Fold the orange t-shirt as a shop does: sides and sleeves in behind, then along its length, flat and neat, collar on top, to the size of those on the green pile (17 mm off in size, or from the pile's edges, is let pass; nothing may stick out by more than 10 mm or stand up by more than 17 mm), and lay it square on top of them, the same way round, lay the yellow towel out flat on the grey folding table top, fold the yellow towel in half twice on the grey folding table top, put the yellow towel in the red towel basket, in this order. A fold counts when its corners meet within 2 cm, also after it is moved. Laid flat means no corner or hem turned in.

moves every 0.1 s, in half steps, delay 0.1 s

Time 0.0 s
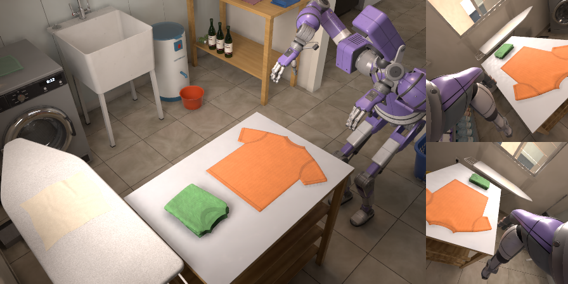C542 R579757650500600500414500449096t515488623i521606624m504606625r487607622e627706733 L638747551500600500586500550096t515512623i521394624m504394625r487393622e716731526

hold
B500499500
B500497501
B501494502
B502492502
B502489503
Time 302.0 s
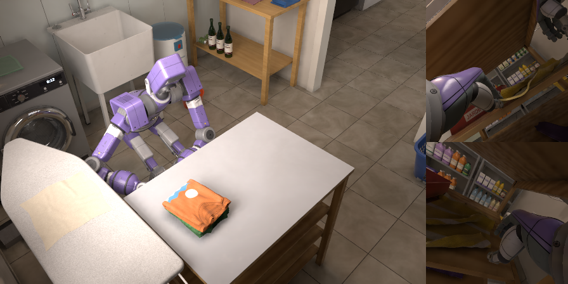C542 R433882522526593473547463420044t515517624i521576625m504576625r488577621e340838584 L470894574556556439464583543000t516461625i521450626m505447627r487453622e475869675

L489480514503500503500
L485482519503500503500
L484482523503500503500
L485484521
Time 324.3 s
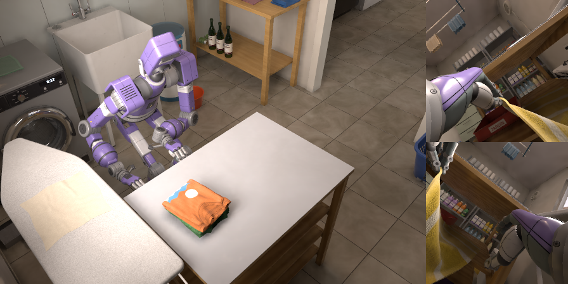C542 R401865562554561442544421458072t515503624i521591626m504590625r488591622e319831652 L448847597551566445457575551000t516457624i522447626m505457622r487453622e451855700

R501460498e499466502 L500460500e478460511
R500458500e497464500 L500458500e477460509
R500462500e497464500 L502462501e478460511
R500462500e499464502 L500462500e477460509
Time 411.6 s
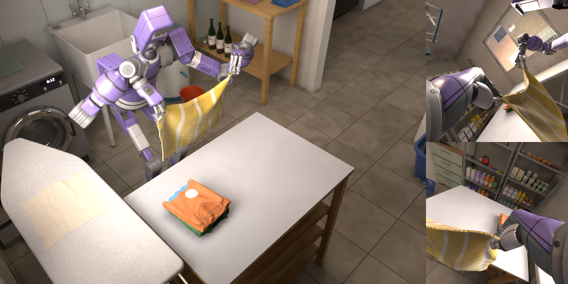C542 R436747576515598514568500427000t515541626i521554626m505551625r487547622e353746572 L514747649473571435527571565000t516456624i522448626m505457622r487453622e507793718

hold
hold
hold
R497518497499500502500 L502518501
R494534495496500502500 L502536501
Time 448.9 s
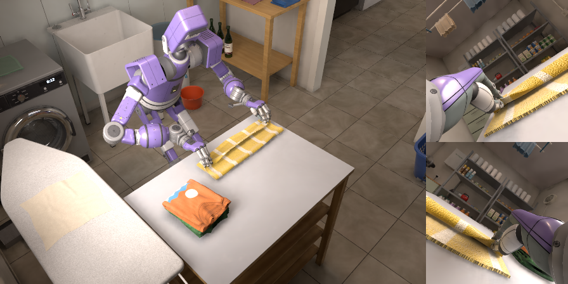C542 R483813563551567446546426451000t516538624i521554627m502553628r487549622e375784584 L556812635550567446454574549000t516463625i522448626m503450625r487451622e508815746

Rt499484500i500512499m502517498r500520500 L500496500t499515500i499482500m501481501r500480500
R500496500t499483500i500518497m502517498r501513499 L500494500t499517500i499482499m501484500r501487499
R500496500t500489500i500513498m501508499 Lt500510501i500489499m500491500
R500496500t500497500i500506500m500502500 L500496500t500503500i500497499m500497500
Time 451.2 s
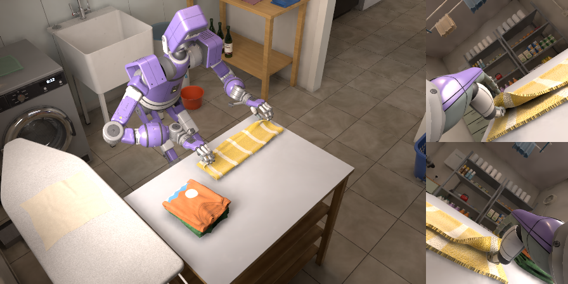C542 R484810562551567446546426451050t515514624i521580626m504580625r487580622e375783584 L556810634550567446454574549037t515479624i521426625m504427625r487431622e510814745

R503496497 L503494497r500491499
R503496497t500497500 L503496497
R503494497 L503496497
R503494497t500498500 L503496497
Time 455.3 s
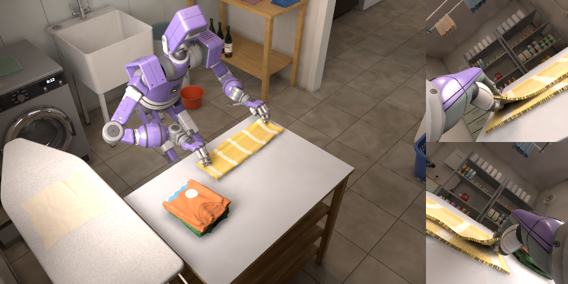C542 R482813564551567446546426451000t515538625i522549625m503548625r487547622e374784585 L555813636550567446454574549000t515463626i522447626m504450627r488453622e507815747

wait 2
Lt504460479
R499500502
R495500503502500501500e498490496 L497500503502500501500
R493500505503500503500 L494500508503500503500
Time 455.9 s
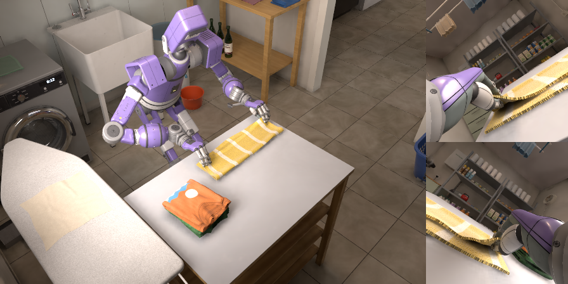C542 R482813564551567446546426451000t515538624i522549625m503548625r487547622e374784585 L555813636550567446454574549000t516462626i522446626m507450627r488453622e507815747

R493498505503500503500 L492500509503500503500
R492498506503500503500 L495500509503500503500
R492500506505500504500 L496500507503500503500e511490509
R492500506 L494498508503500503500
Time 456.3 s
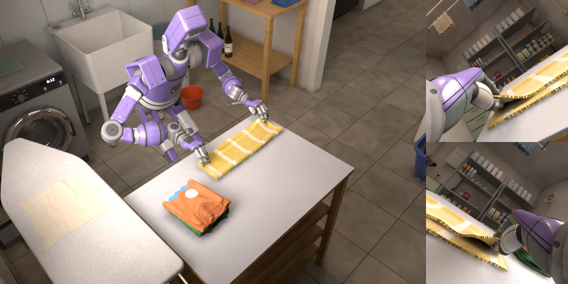C542 R481813565550569447547428450000t515538625i522549625m503548625r487547622e373782584 L553813637549569447453572551000t516462626i522446626m507450627r488453622e507814748

R492498506502500504500 L494498508503500503500
R493500505502500504500 L496500507505500504500
R497500503 L498500506
L499500502
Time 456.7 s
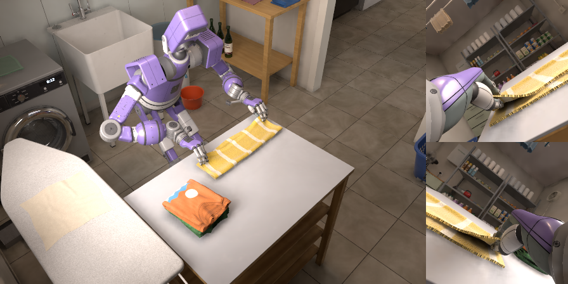C542 R479813566548572449549430448000t515538625i522549625m503548625r487547622e372780584 L552813639547572449451570553000t516462626i522446626m507450627r488453622e509812750

hold
hold
hold
R500498500t505535482i496479489m502492495 L501498498t504461480i497522489m498513492
R501496498t503522490i498491496m501500498r500507501 L503496497t502475488i498511494m498505495r499493501
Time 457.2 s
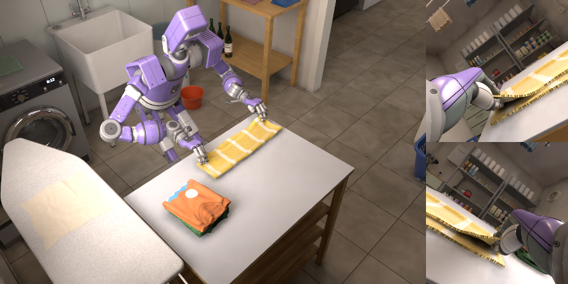C542 R479813567548572449549430448000t515538624i522549625m503548625r487547622e372780584 L552813639547572449451569553000t516462626i522446626m507450627r488453622e509811750

R503496497t501499498i499510500m500515501r499516501 L503496497t500500497i499493499m497489498r499484501
R503496497t500484500i500522500m500519501r500519500 L503496497t499516499i499483499m498483499r499476500
R503496497t501480501i499522500m501517501r501518499 L503496497t500520500i500482500m499480500r500482499
R503496497m501513500r501511499 L503496497m499487500r501490499
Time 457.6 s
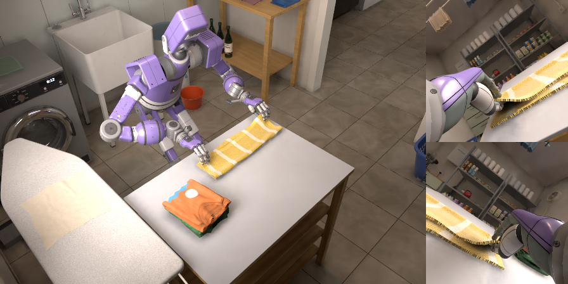C542 R479812566548572449549430448018t515531624i522564626m503564625r487565622e372780584 L553812639547572449451569553018t515469624i521435625m505436625r486433622e510811750

R503496497t500494500i499505500m501507500 L501496498t500506500i500496500
R501496498m500503500r500502500 L501496498m500499500
R501496498i500499500 L504496498
R503496497 L504496498
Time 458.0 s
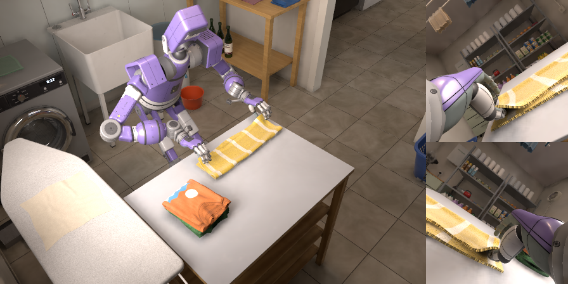C542 R480811566548572449549430448037t515521624i521573626m504573625r488573622e372780584 L553811638547572449451569553038t515479624i521427625m504427625r487427622e511811749

R503496497t500501500 L503496497
R503496497 L503496497
R501496498
R498498499 L502498501
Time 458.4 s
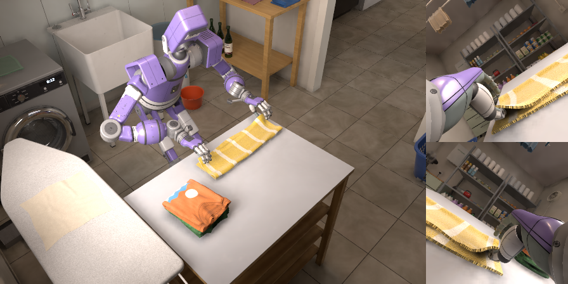C542 R480811565548572449549430448036t515521624i521572626m504573625r488573622e373780584 L554810638547572449451569553037t515479624i521427625m504427625r487427622e512811748

R488500490 L511498512
R476500483 L521500522
R471500479 L524500527
R471500479 L524500527
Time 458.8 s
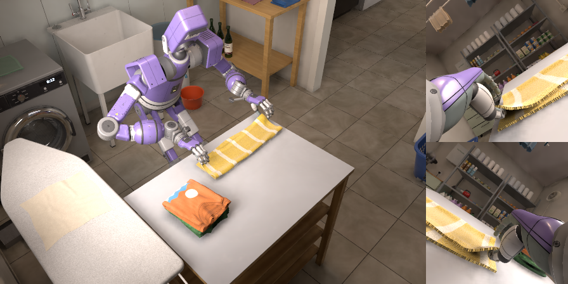C542 R477810562548572449549430448036t515521624i521572626m504573625r488573622e370777584 L557810641547572449451569553037t515479624i521427625m504427625r487427622e513809751

R471500479 L526500529e506474531
R472498480502500501500 L525498526e510472526
R486488483508500506500 L520488514505498507500e534464512
R497476487514500511500 L516478500513500513500e561456498
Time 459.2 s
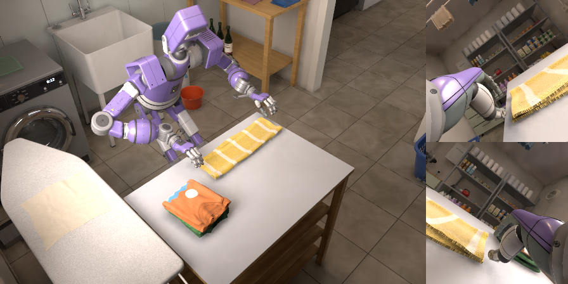C542 R471810558547573450550431447036t515521624i521572626m504573625r488573622e365770585 L562810647547573450450569553037t515479624i521427625m504427625r487427622e515803758

R505470491516500515500 L514472493517500514500e571450489
R505470494516500515500 L511470493517500514500
R504470493514500514500 L512470495516500515500
R504474493514500514500 L511474496514500514500
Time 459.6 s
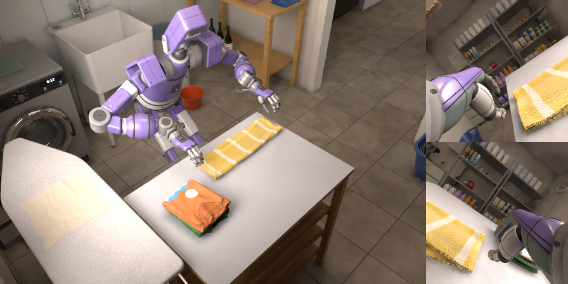C542 R471805556540582458556442441036t515521624i521572626m504573625r488573622e364764584 L565805646540581458445558560037t515479624i521427625m504427625r487427622e528793756

R503484497 L507482498509500508500
R502494501503500503500
R500498500
hold
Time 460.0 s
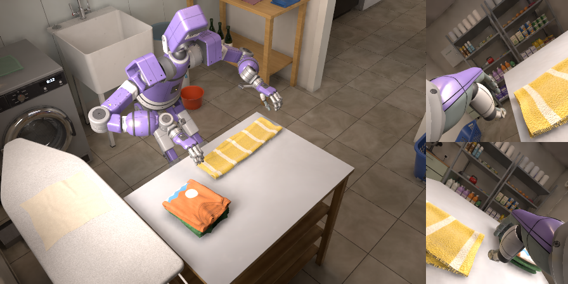C542 R471801556534587463559450437036t515521624i521572626m504573625r488573622e365762583 L566801646534587464441550563037t515479624i521427625m504427625r487427622e535787753

R503498497502500501500 L503498497502500501500
R516486493508502506500 L510486482506500508500
R533472488515502513500 L518472466514500514500
R541466487519500518500 L521464458517500517500
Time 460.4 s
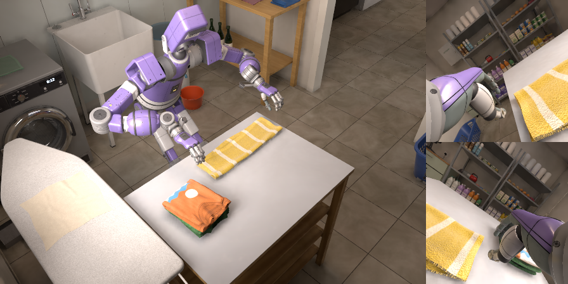C542 R474799555531589467560454435036t515521624i521572626m504573625r488573622e367763582 L567799643531589467439545565037t515479624i521427625m504427625r487427622e537787750

R541464487519498518500 L520462457519500518500
R541462487519498518500e565500468 L519462458519500518500
R540464486517500517500 L519464458517500517500
R541466487517500517500 L519464458517500517500
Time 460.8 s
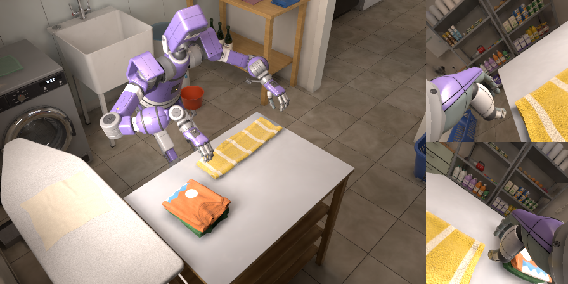C542 R482791552518596480566473430036t515521624i521572626m504573625r488573622e380765575 L571792634518596480434527570037t515479624i521427625m504427625r487427622e547786731

R537468489517500514500 L517466460516500515500
R523478493511500509500 L510476475511500509500
hold
hold
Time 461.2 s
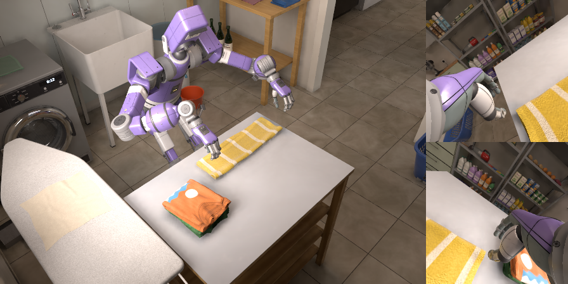C542 R488786551509599490568486428036t515521624i521572626m504573625r488573622e394764571 L573786628509599491432513572037t515479624i521427625m504427625r487427622e551782714

hold
hold
L487514497502500501500t500503500i500497500m500497500r500497500
L473528496503500503500t500508500i500492500m500492500r500491500
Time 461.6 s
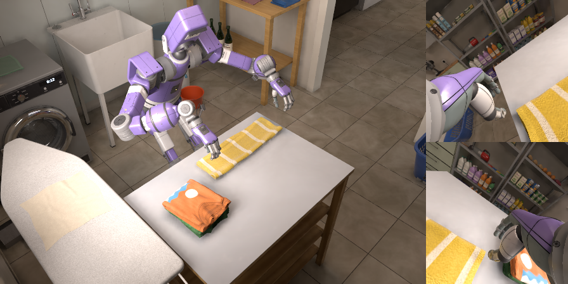C542 R488786551510599490568486428036t515521624i521572626m504573625r488573622e394764571 L573786628509599490432513572037t515479624i521427625m504427625r487427622e551782714

L467534496502500504500t500513500i500487500m500487500r500486500
L468534495503500505500t500514500i500487500m500487500r500486500
L468534495505500504500
L467534493505500504500
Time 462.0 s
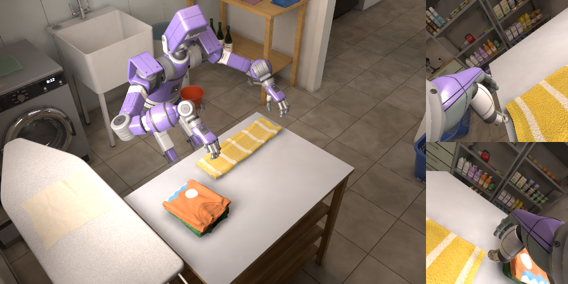C542 R488786551510599490568486428036t515521624i521572626m504573625r488573622e394764571 L567793628507599492432510572062t515492624i521414626m504414626r487413622e550785714

L468534495505500504500
L467534496505500504500
L465534495505500504500
L468534495
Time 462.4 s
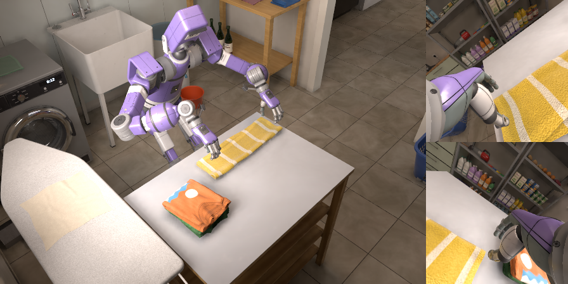C542 R488786551510599490568486428036t515521624i521572626m504573625r488573622e394764571 L558801626504600496431505573071t515496624i521411625m504411626r487410622e548789713

L480532496502500504500
L488532498503502505500
L493532499505502504500
L494532498503500503500
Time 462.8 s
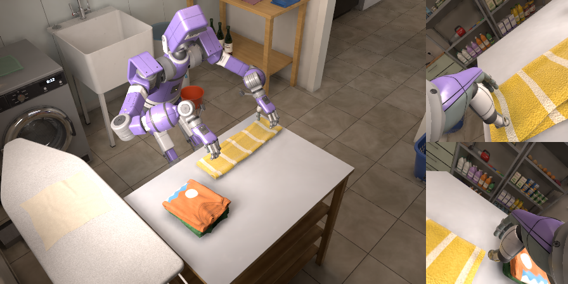C542 R488786551510599490568486428036t515521624i521572626m504573625r488573622e394764571 L554808626501600499432501573071t515496624i521411625m504411626r487410622e545793712

L496524499
L500516500
L502512501e502498507
L500512500
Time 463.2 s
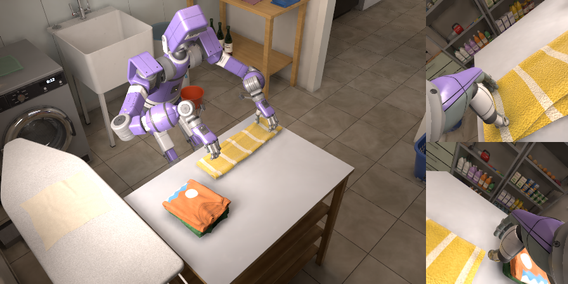C542 R488786551510599490568486428036t515521624i521572626m504573625r488573622e394764571 L554813626500600500432500573071t515496624i521411625m504411626r487410622e544795713

L500512500
L500512500
hold
hold
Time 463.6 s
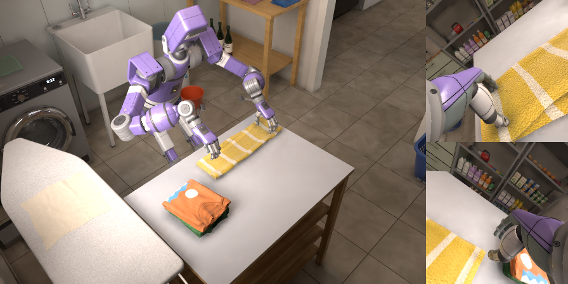C542 R488786551510599490568486428036t515521624i521572626m504573625r488573622e394764571 L554816626500600499432500573071t515497624i521411625m504411625r487410622e544795714

L500504500m500499500
Lt500499500
hold
L503504505
L510504510i500499500
L514502514
L516502515
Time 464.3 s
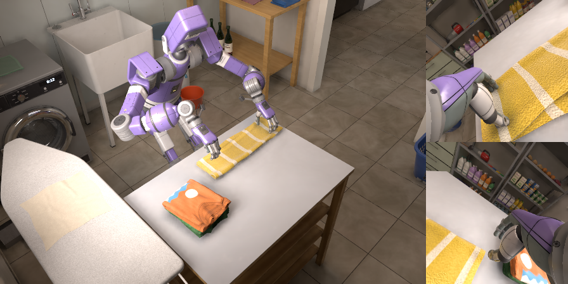C542 R488786551510599490568486428036t515521624i521572626m504573625r488573622e394764571 L554816626500600499432501573071t516496624i521410625m504410625r487410622e544795715

L515504513
L514504511
hold
Lt499499500i499501500m499500500
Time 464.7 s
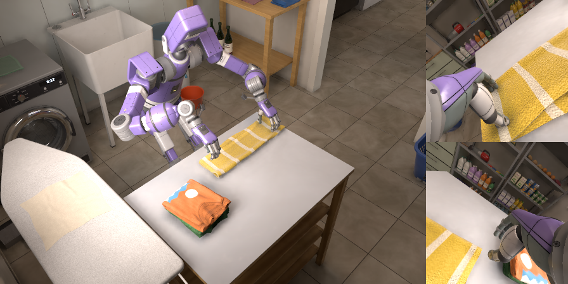C542 R488786551510599490568486428036t515521624i521572626m504573625r488573622e394764571 L557816629500600499432501573071t516496624i521410625m504410625r487410622e545794718

hold
hold
L506502508t498500500
L513502513
L516504515i500501500
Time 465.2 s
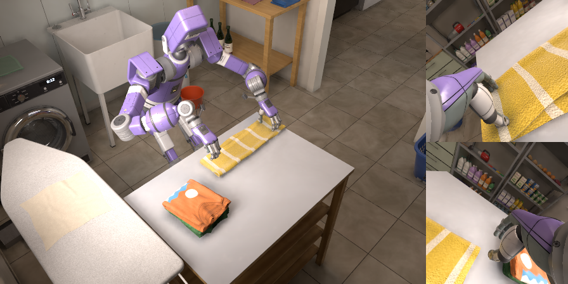C542 R488786551510599490568486428036t515521624i521572626m504573625r488573622e394764571 L558815630500600499432500573071t515496624i521410625m504410625r487410622e545793719

L515504513
L515502513
L514502514
L514504514
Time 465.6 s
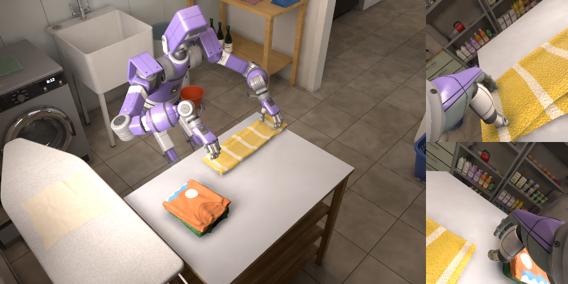C542 R488786551510599490568486428036t515521624i521572626m504573625r488573622e394764571 L561815633500600499432500573071t515496624i521411625m504410625r487410622e545792722

L514504514
hold
L505502504i501500500m501500500
hold
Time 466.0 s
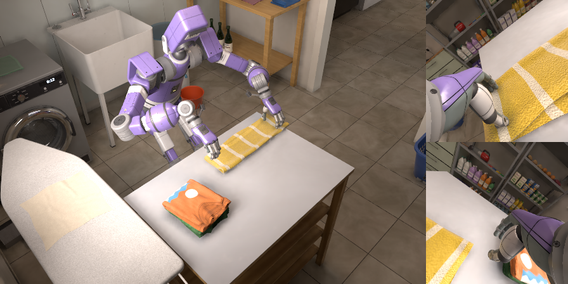C542 R488786551510599490568486428036t515521624i521572626m504573625r488573622e394764571 L563816635500600499432500573071t515496624i521411625m504410625r487410622e545791725

Lt500499500
L502504501
hold
Li499500500
L502500501t500496500i499503500m499503500r500503500
R498500499502500501500 L502484501t500494500m499502500r500507500
R496500499503498500500 L502466504t501483500i500509500m500505500
R494500498503498500500 L502456504t501474497i500515499m500508499r500505500
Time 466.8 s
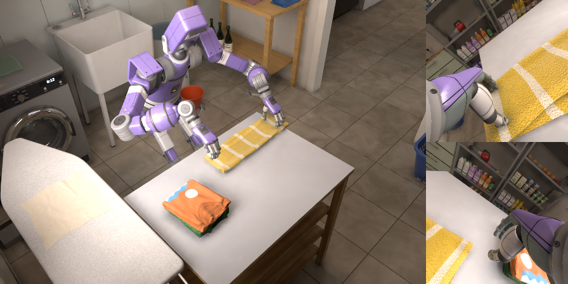C542 R488786551510599490568486428036t515521624i521572626m504573625r488573622e394764571 L563815635500600500432500573068t515494624i521412625m504412625r487411622e546791725

R491500498503498500500 L501456506500502500500t500503500i500499500m500501500r500498500
R490500497503496500500 L505470512494512495500i500494500
R488500498506496499500 L510486516488520490500
L507496511491514492500
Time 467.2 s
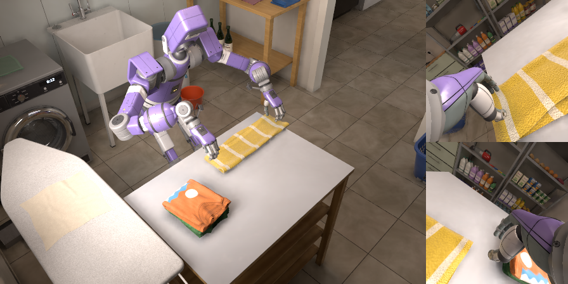C542 R486786550510599492569488429036t515521624i521572626m504573625r488573622e392764571 L564806636501600498434503575055t515486624i521417625m504415625r487414622e547788726

R497500500 Lt500502500
hold
R498500499 L502500501498504499500
R494500501501498498500 L505498509492512494500
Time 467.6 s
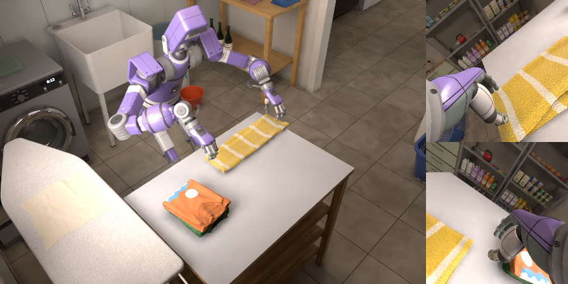C542 R485786550510599494570489429036t515521624i521572626m504573625r488573622e391763571 L565805638504600494439508579062t515492624i521415625m504414625r487414622e547787731

R490500500503498500500 L507496516488520490500
R487500500503498500500 L508494519486524489500
R487500497504498498500 L509494518486524489500
R487500497 L510496516486522489500
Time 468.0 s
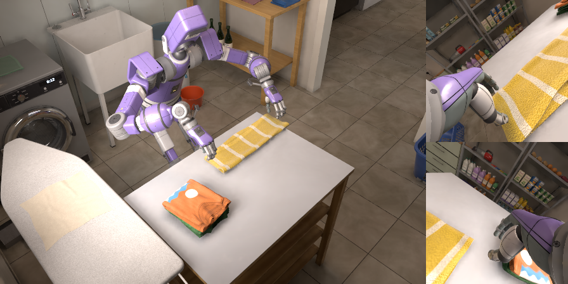C542 R483786550511599496571490430036t515521624i521572626m504573625r488573622e388763572 L567805640510598485451518586062t515492624i521415625m504414625r487414622e545783740

R488500498503498500500 L510496516485522490500
R488500498503498500500 L510496519485522490500
R488500498504498498500 L509496518486522489500
R486500499504498498500 L509496518486524489500
